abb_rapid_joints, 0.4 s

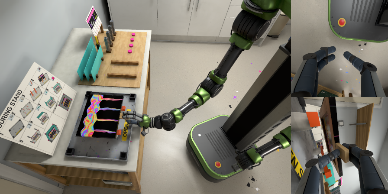R joints -16 14 78 -65 -46 71, 738 -194 894, 82 -41 40, -35 19 92, 2, tips 0 -6 139, 12 14 147, -12 13 147. L joints 1 -31 94 -1 -100 -1, 147 223 497, 5 0 -100, -100 0 -5, 20, tips 0 19 145, 12 -18 146, -12 -18 146. Torso joints 512. Base. Camera 795 295 1748, -20 -54 -82, -93 37 -2
T_ROB_R: MoveAbsJ [-16.3,13.5,78.1,-65.5,-46.3,70.9], vmax, fine, tool0;
T_ROB_R: g_MoveTo 2.2;
T_ROB_R: Set_thumb [0.0,-5.8,139.4];
T_ROB_R: Set_index [11.5,13.6,147.2];
T_ROB_R: Set_middle [-11.5,13.4,147.4];
T_ROB_L: MoveAbsJ [1.1,-31.0,93.9,-0.7,-100.2,-1.0], vmax, fine, tool0;
T_ROB_L: g_MoveTo 19.8;
T_ROB_L: Set_thumb [0.0,19.1,145.3];
T_ROB_L: Set_index [11.5,-17.8,146.5];
T_ROB_L: Set_middle [-11.5,-17.8,146.5];
Set_torso [511.6];
Set_base [0.0,0.0,0.0];

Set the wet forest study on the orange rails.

T_ROB_R: MoveAbsJ [-16.3,13.5,80.3,-60.5,-48.1,66.4], vmax, fine, tool0;
T_ROB_R: g_MoveTo 0.0;
T_ROB_R: Set_thumb [0.0,3.5,138.2];
T_ROB_R: Set_index [11.5,-19.3,125.2];
T_ROB_R: Set_middle [-11.5,-19.5,125.4];
T_ROB_L: g_MoveTo 19.9;
T_ROB_L: Set_thumb [0.0,19.6,146.1];
T_ROB_L: Set_index [11.5,-17.6,147.0];
T_ROB_L: Set_middle [-11.5,-17.6,147.0];
Set_base [0.0,-0.1,0.0];
